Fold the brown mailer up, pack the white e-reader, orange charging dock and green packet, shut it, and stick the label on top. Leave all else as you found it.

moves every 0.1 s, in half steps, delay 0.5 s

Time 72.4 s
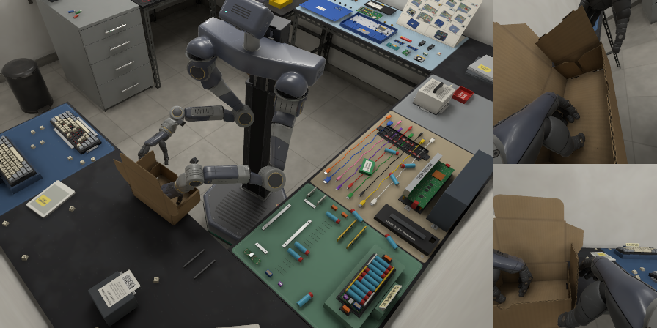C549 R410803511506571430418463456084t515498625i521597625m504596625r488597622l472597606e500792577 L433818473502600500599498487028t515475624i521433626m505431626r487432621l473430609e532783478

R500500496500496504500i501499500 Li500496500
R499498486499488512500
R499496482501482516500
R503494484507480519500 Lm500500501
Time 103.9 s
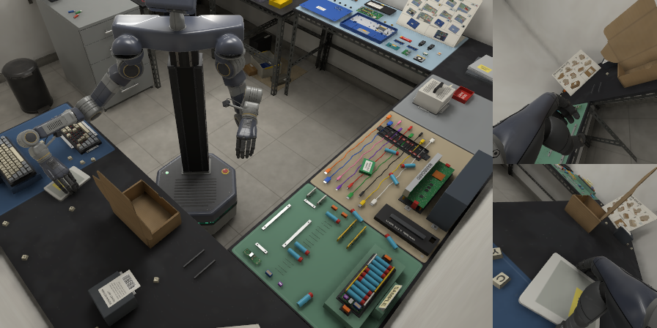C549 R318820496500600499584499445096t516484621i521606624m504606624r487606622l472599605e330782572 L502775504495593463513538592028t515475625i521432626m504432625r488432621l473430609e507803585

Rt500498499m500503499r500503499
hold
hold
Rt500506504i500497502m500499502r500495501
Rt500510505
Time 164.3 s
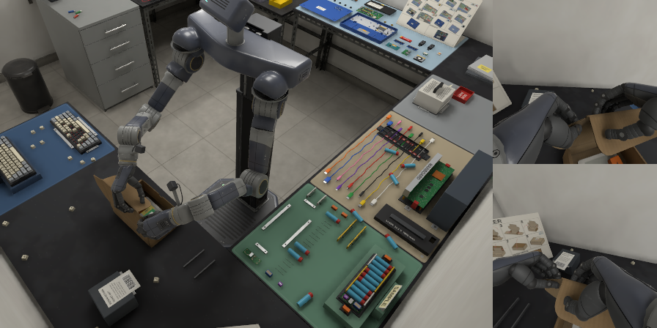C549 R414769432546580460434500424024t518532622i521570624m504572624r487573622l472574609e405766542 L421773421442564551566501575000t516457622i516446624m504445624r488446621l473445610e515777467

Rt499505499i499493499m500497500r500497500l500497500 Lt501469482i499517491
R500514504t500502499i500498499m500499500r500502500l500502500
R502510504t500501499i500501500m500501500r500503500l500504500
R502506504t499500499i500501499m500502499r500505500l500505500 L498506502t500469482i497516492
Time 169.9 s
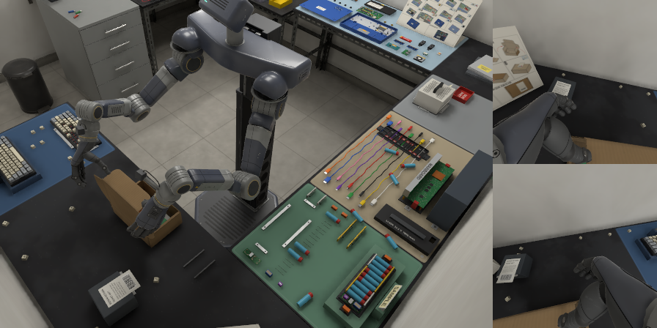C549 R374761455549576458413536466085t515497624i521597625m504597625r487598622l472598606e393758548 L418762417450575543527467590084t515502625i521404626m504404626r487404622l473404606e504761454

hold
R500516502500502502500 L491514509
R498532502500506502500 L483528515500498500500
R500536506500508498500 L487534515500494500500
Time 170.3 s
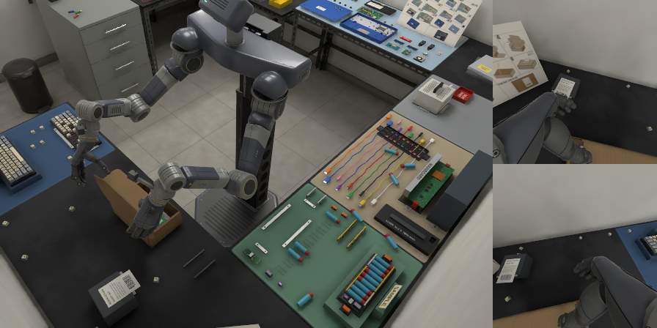C549 R374761455549576458413536466085t515497624i521597625m504597625r487598622l472598606e393758548 L418762417451577542522464591085t515503625i522403626m504403626r487403622l472402606e503760453

R503532510502508496500r500499500 L497532514504492498500t500501500i499499500
R503530508509510493500 L502528506509488493500t500496501i499502501m500501500
R500526504513514489500t500503500i500497500m500497500r500497500l500498501 L502528500513486489500t500488502i500506501m500503500r500503500l500502501
R500520506513520483500t500507501i500496501m500499500r500493500l500494502 L506522502517480489500t501483502i500508501m500504500r500505500l500504502
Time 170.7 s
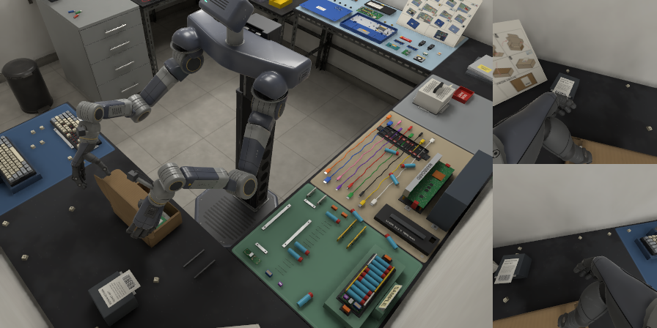C549 R374765455547577457412536468085t515497624i521597625m504597625r487598622l472598606e394760549 L416765418451577542521464591085t515503625i522403626m504403626r487403622l472402606e503762455

R505514510514524479500t500510501i500495501m500498500 L510516507523474490500t500490501i500502500m500501500
R507508513512526477500 L511514511525474490500t499496500i500498499e492494497
R509506513508524477500t499507500i500497500m500498500r500498500l500499501 L511512511527476494500e494494498
R509506511506522476500t500507500i500497500m500498500r500498500l500498501 L511508513526478496500t498497500i500500499m500501500r500501500e494498500
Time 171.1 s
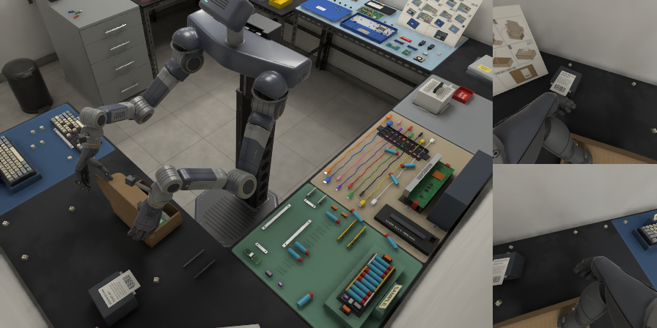C549 R374772457548576457412542477085t515497624i521596625m504596625r487597622l472597606e395762549 L416771420451576542512458590085t515504625i521405626m504404626r487403622l472403606e502763456

R511506509506518476500m500498500r500498500 L507506515524482498500t499495500i500501500r500502500
R511504507506514476500t501508500i500497500m500497500r500497500l500496501 L503506514522486496500i500502500
R510502505508510479500r500497500l499497501 L503504512523490494500t500495500i500502500m500502500r500502500
R508500503516504481500t501507500i500497500m500497500r500497500l499496501 L501502510521496488500i500502500r500502500
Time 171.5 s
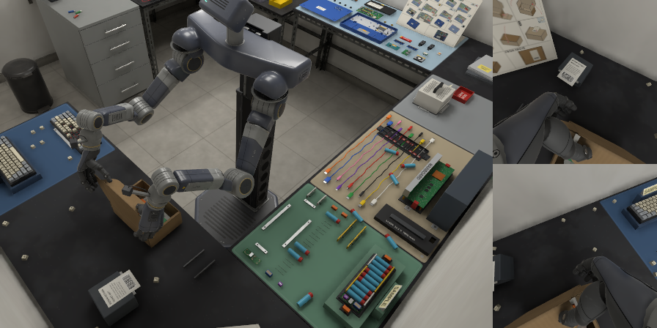C549 R375774459554570453420560499074t515503624i521590626m504594625r487590622l473593608e396761547 L418774421446570548492439579078t516499625i521406626m504406626r487408622l473406607e500762456

R508498501519500481500t501507500i500497500m500497500r500499500 L501500510521500484500t501495500i500502500m500502500r500503500
R508498503516504481500t502507500m500497500 L501500510523496488500i500502500m500502500r500501500
R510500507508510479500t502507500i500497500m500497500r500499500 L503500512523488494500t501495500i500502500m500502500
R513502509500520478500t503507500i500497500m500497500r500499500l499498501e501508508 L507502515522480502500t502495500i500502500m500503500
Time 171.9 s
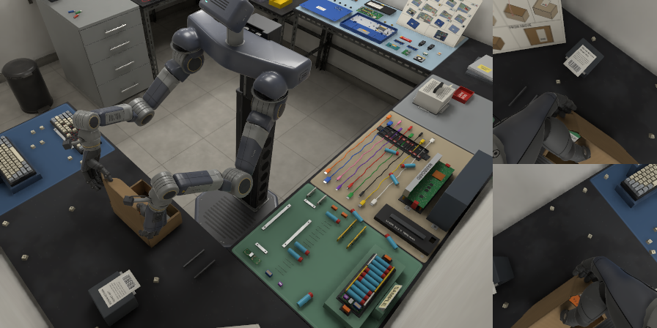C549 R377774460560564452432572510068t514506624i521587626m504591625r487588622l473591608e396761545 L419774424445563554482428567073t514496625i521409626m504407626r487409622l473405607e498761456

R513506509494526477500t503507500i500497499m500497500r499499500 L507504517521474510500t502495500i500502500r499501500
R511508507490530479500t503507500i500497499m500497500 L507506515519470512500t502495500i500503500m500503500
R512508505489532481500 L505508512517468511500
R514508505491534483500i500499500r500499500l500501500 L503508514517466511500m499502500r500501500
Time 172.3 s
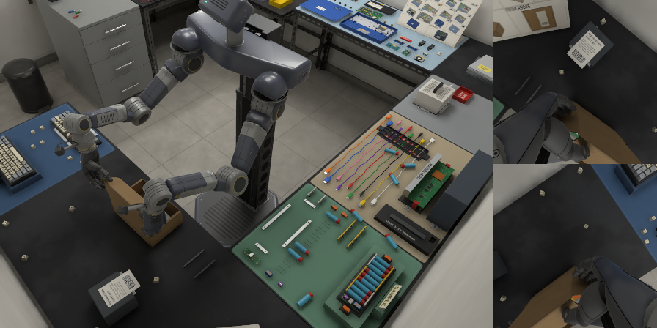C549 R378774461567559456442580518062t513509624i521584626m504588625r488589622l473588609e395756541 L419774425447559561475421555069t513494625i521411626m504409626r489408621l473406607e495756454

R514506505493532485500t503508500i500498500m499496500 L503506514515468511500t502494500i500502500m499504500r500501500
R512506501495520490500 L501504510510480507500
Rr500499500l500502499 Li500502500r500501500
hold
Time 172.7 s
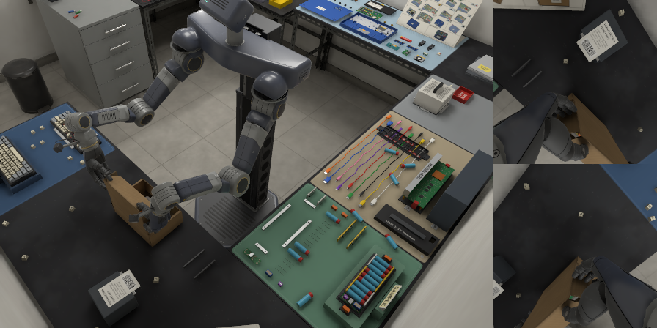C549 R380775462564546438459588523057t513511624i521580625m505587625r488589622l472587610e398763545 L420775427431547555471412538065t513492625i521414626m505411625r488409621l472406608e497763458

hold
R502496496498486506500r500499500 L498494500494514502500
R496490496497474514500 L499488492486526503500
R488484497497468518500t501505499i500499500r500498500l499503499 L501484486482530503500t501494500i500502500m499505500r500501500
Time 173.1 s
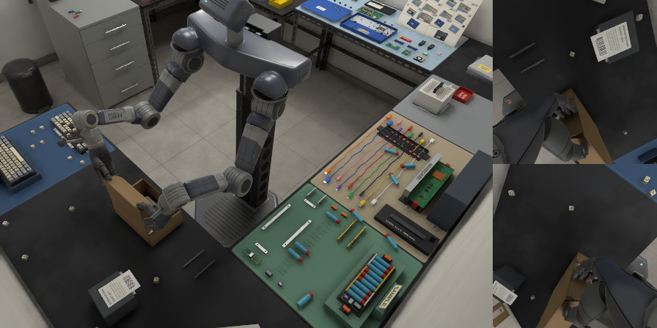C549 R381775462556540427468591526057t513511624i521581625m505586624r488588622l472588609e402768548 L420775428421540546470409529064t513492625i521415626m505411625r488410621l472406608e499768462

R486484499496468520500t500499500i500502500m500497500l499500500 L503482488482532501500t501495500i500502500m500506500
R486484501496470520500t500496500i500504500r500498500l500497500 L503482488482532501500t501495500i500503500
R488484503494470520500t500496500l500498500 L505484488480530502500m500504500r500501500
R488486505489472515500t500497500r500498500l499502499 L507486489483528507500t500495500i500503500m500504500
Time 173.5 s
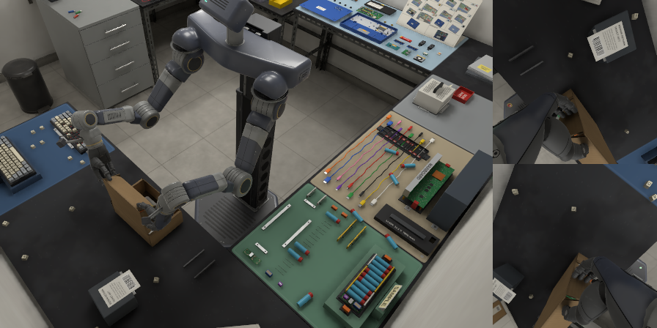C549 R380774462560542433461590522055t515513624i521580625m504586625r488587622l473587610e400765547 L420774427426542552474410536061t514490625i521416626m504411625r488410621l472406608e499766460

R490488505483474509500t500499500 L507490490489526513500t500495500i500503500r500501500
R492492503478476504500 L505494490492524521500t500498500i500501500m500501500r500502500l500502501
R492494503474476500500l499503498 L505496492496522528500t500503500i500498500m500499500r500504500l500504501
R494498504472476498500l499503498 L505496492498522530500t500506500i500496500m500497500r500504500l500505501
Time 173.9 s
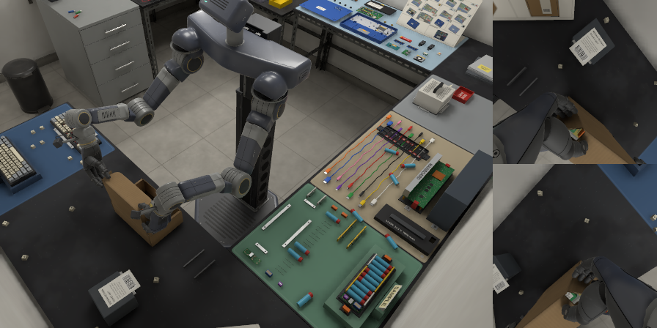C549 R377771463569551448443582506057t515511624i521583625m504583625r488585622l474581611e396760545 L421771424440551562488418556053t515486625i521419626m504418625r488411621l472406608e498761456

R494498504470478498500t500501500i500499500m500499500r500499500 L505496492498522530500i500497500m500498500r500504500l500506501
R492498503470478500500 L505498492498522528500
R490496501472478500500m500500501l499505498 L503498492498524528500l500503500
R490498499472478498500m500499500l499502498 L501498492498524530500
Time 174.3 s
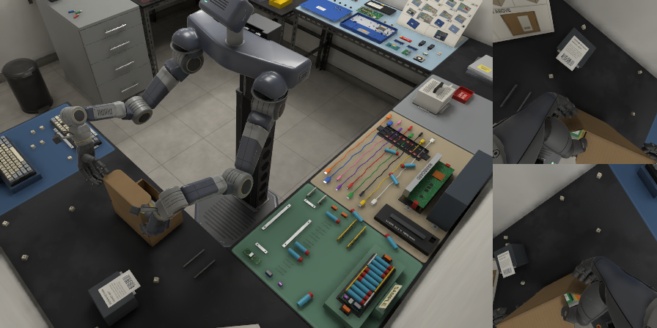C549 R375770463576546454442580484058t515510624i521583625m504583625r488584622l473582611e395760548 L422770422444546569509420560049t515484625i521420626m504419625r488413621l473409608e500761455

R492498499472476500500t500501500m500500501r500499500l499504498 L501498492496522528500
R494498500476476504500m500499500l499502499 L501498492492522523500t500495500i500502500m500501500
R496498500479476510500l500501499 L500498494486524519500t500501500i500500499m499500500
R498498500483476517500l500499500 L500500498481524513500t500496500i500502500m500501500
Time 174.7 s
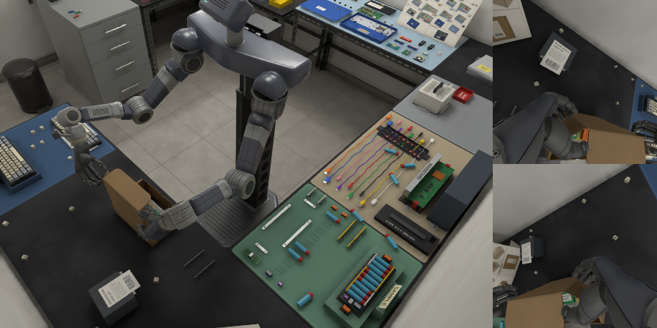C549 R373769464584535459448574457057t515511624i521582625m504583625r488583622l473582611e395762549 L422769420449535578536426557056t515489625i521418626m504417625r488417621l473415609e502761455

R498498500488476523500 L500498500475524508500t500502500i500499500
R498500500490476525500 L500498500473524508500
R498498500488476525500i500499500 L500498498473524508500i501500500r500501500l500501500
R498498500488476525500 L500498498473526508500i500501500
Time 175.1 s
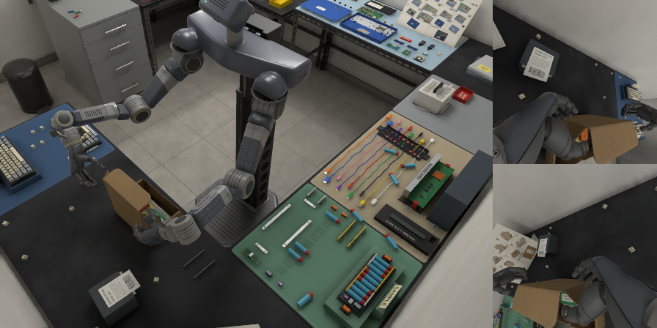C549 R372769463590532470457561433056t515511624i521582625m504582626r488582622l473585609e393759548 L423769418459532586561439551054t515487625i521419625m504418625r488417621l473415609e501758452

R498498500490476525500 L500498498473526508500
R498498500490476525500 L498498498473524506500
R500498500488476525500 L498500500473522506500
R502500498488478525500 L500500502473522508500
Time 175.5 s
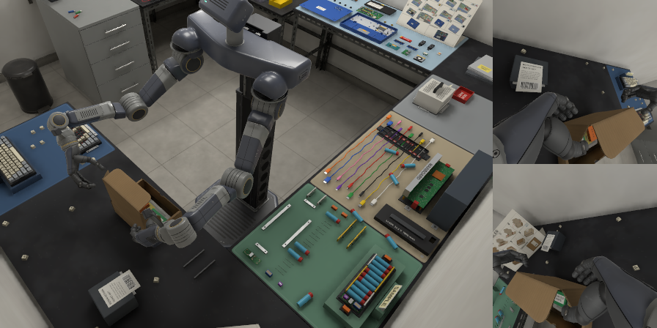C549 R371769463588545482460548422056t515512624i521582625m504582625r488582622l473585609e391754546 L423769418471545585572452550055t515488625i521418625m504418625r488417621l473416609e499754450

R506502498490480527500 L500502504471520508500e504498498
R508504499488482531500 L499504508469516508500
R510506501488486531500e503518512 L499506510467514507500
R512508501488486531500e505520516 L497506512467514507500
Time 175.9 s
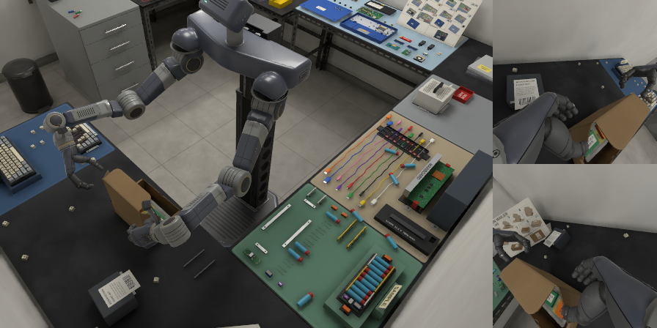C549 R370770463580560494467534412055t515512624i521582625m504582625r488582622l473585609e389750544 L422770417484560578583466544055t515488625i521419625m504418625r488418621l473416609e498750448

R512506499488486531500 L497506512467514507500
R510506499488488529500 L499506510469514508500
R508506501490490525500 L499506508473512508500
R506504500493492515500 L499504508484508505500
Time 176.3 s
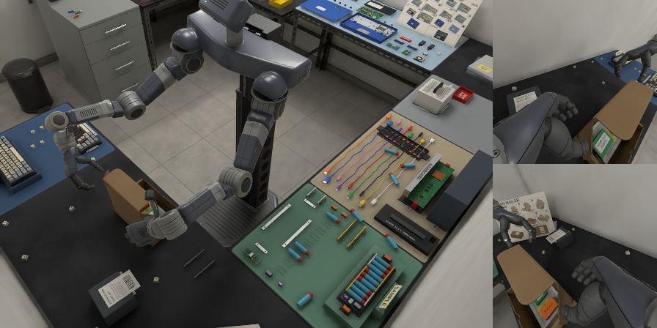C549 R370772463565576498474520406055t515512624i521582625m504582625r488582622l473585609e390752545 L422772417490576564590480538055t515488625i521419625m504418625r488418621l473416609e499752449

R504502500497496508500 L500502504492504501500
L500500502
hold
hold
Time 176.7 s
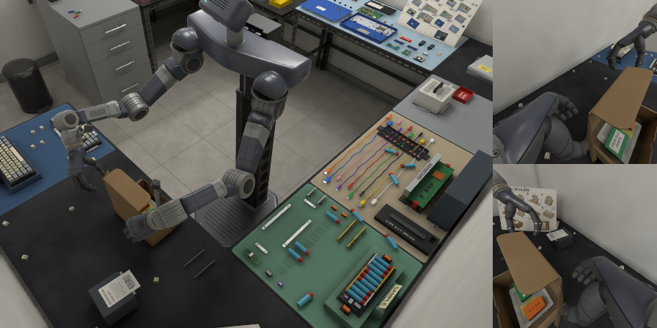C549 R371774462546589496480506402055t515512624i521582625m504582625r488582622l473585609e392757548 L421774418491589545595494531055t515488625i521419625m504418625r488418621l473416609e502758452

hold
hold
hold
R502498502 L504498500
hold
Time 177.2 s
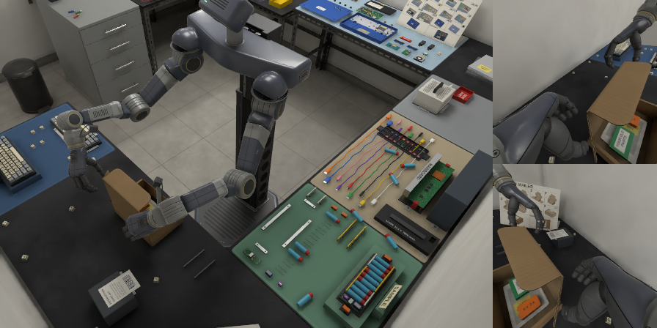C549 R371774462543590496482504402055t515512624i521582625m504582625r488582622l473585609e392758549 L421774418491590543595496530055t515488625i521419625m504418625r488418621l473416609e502758452

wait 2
R522506506500496502500 L500506522498502502500
R542514507500492502500 L501512542498506502500
R548514506498492504500 L498514548496506500500
R546512502498494506500 L494512546494506502500t500499500
R542510497495496508500 L491512543494506504500
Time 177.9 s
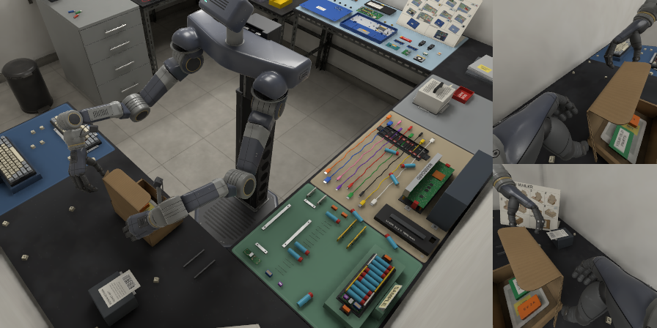C549 R371774462543590496482504402055t515512624i521582625m504582625r488582622l473585609e392758549 L421774418491590543595496530055t515488625i521419625m504418625r488418621l473416609e502758452

R540510497491496509500 L491510539490504505500t501498499
R533512509483498515500t502502501 L503512534483502513500
R528512522476500520500t503503501 L518512531476500522500
R528510528472500522500 L526512530472500524500t502497500
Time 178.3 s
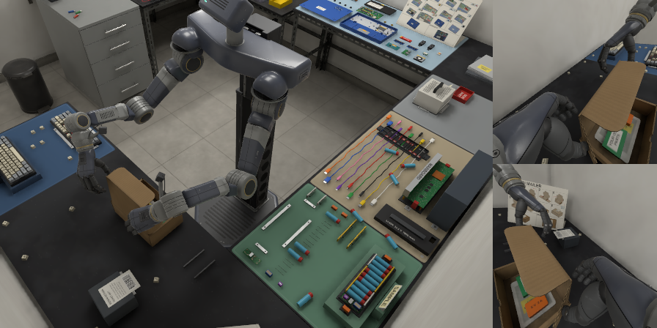C549 R381777463540592497487502401056t514511624i521582625m504582625r488582622l473584609e396764550 L421777428491592539597498526056t514489625i521419625m504418625r488418621l473416609e503764457

R528512528472500524500t504503500 L526510530472500524500
R526516526472500524500t504503500 L524514530474500524500t503498501
R522518526472500524500 L522520528474500524500
R522522526472500524500 L522522526472500524500t504498501i501500500
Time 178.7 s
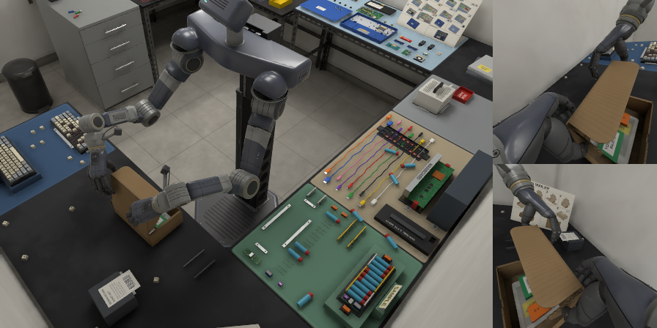C549 R388780465528595485489487401056t513511625i521582625m504582625r488582622l473585609e403773556 L422780435481595526596513523055t513489624i521419625m504418625r488418621l473416609e508773464

R522522524472500524500 L520522526472500524500
R520524522472500522500t502501500i500499501 L518526523472500524500
R519528519472498522500 L518528521474502524500t503499500
R517528517474498522500 L517528519476500522500
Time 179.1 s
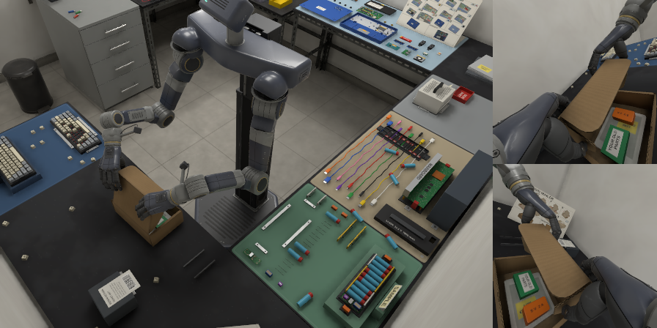C549 R392783469510593464494465407054t515513625i521582625m504582625r488582622l473584609e417784568 L426783440464593506592535518054t514488624i521419625m504418625r488418621l473416609e517784479

R513524515478500520500 L513524517478500520500
R509516511485502513500 L509518511485500513500
R506510506492502505500 L506510504491500507500
L502506502t502500500i499501500
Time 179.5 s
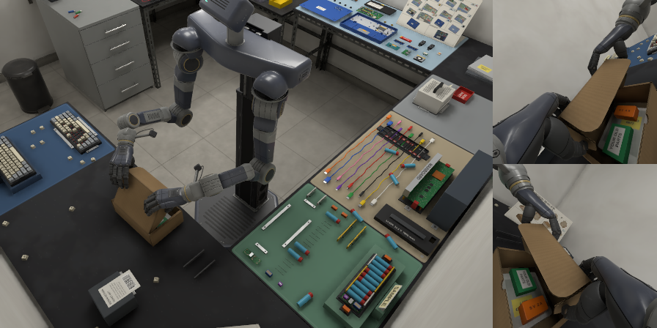C549 R395788473497585448501448415054t515513625i521582626m504582625r488582622l473584609e436790577 L429787443449586490585552510054t515487625i521418625m504418625r488418621l473416609e525790499

L500502502
Rt501501499i500499499
hold
R500498502502500502500t501498499i500502499m500502500r500502500l500502500 L502498502500500498500t501502500i500498500m500498500r500498500l500497500
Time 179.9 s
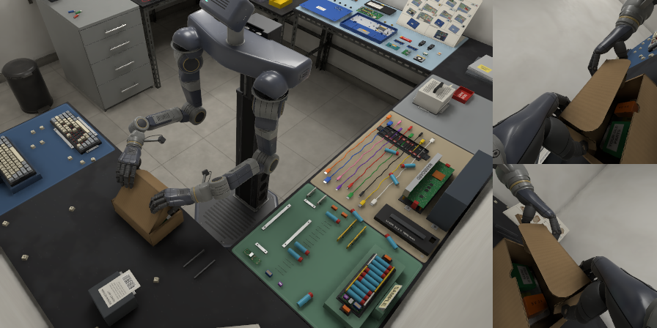C549 R397791475488578438506439421054t515513625i521582626m504582625r488582622l473584609e447791581 L431791445441578480579561503054t516487625i522418625m504418625r488418621l473416609e528791510

R497494514513498507500t501497500 L514494501495500488500t501503499
R494490524525496508500t501496500i500504500m500503500r500503500l500503500 L526488498492500477500i500498500
R494488520530502498500t501496501 L541478487495500484500
R499488512531506488500i500503501m500503500r500503500l500502500 L550470476t499500500m500499500
R503488508531508482500t499498501 L554466470500498498500
